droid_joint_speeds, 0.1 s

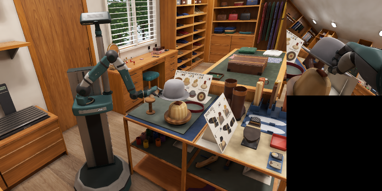R joints -86 40 123 -74 6, 82 619 1035, -1 81 -58, 12 58 81, 0, tips 12 26 125, 19 32 99, 5 36 102. Torso joints 674. Base. Camera 1471 221 1698, -89 15 -42, 20 98 -6

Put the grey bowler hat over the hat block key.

[0.12, 0.31, -0.29, 0.00, 0.10, 1.00, 0.000, 0.000, 0.000, 0.000, 0.000, 0.000, 0.000, 0.000, 0.000, 0.000, 0.000, 0.000, 0.00]
